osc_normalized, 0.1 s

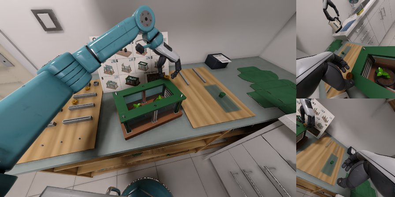R 433 -410 1113, 0 0 -100, 100 10 0, 33, tips 15 23 125, 24 71 125, 6 71 125. L 578 -42 986, 1 -2 -100, -2 100 -2, 33, tips 15 -23 124, 24 -71 125, 6 -71 125. Base. Head 6 49. Camera 190 8 1256, 66 7 -75, 10 -100 0

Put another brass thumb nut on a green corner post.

[0.000, 0.000, 0.000, 0.000, 0.000, 0.000, 0.31, 0.000, 0.000, 0.000, 0.000, 0.000, 0.000, 0.000, 0.000, 0.000, -0.015, 0.083, 0.076, 0.000, 0.000, 0.000, 0.29, 0.000, 0.000, 0.000, 0.000, 0.000, 0.000, 0.000, 0.000, 0.000, 0.000, 0.000, 0.000, 0.000, 0.000]
